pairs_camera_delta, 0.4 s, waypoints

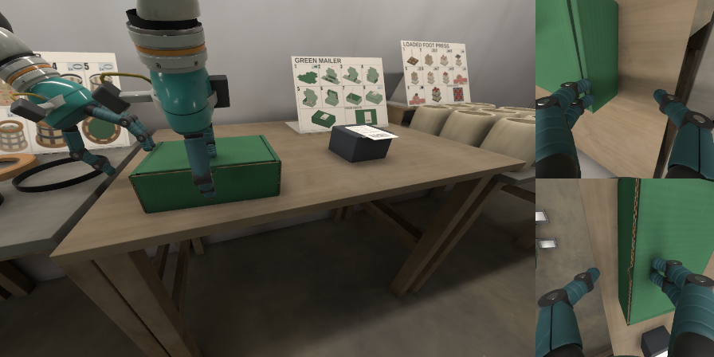R -97 -15 282, -6 66 75, -28 -73 62, 70, tips 0 -44 146, 12 43 146, -12 43 147. L -289 -46 365, 46 70 55, -86 50 8, 82, tips 0 49 146, 12 -51 146, -12 -49 147. Base. Head -15 31. Camera 995, 0 -86 -52

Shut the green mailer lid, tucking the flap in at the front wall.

R: position x=+2 y=+10 z=+5 rotation rx=-0.1 ry=-0.2 rz=+0.2 grip=-1 thumb thumb_x=+0 thumb_y=+0 thumb_z=+0 index index_x=+0 index_y=-5 index_z=+1 middle middle_x=+0 middle_y=+0 middle_z=+0 | L: position x=+1 y=+8 z=+5 rotation rx=-0.7 ry=-0.9 rz=+1.0 grip=-15 thumb thumb_x=+0 thumb_y=+0 thumb_z=+0 index index_x=+0 index_y=+13 index_z=+2 middle middle_x=+0 middle_y=+0 middle_z=+0 | base forward=+0 left=+0 turn_left=+0.0 | head pan=+0.1 tilt=+0.0
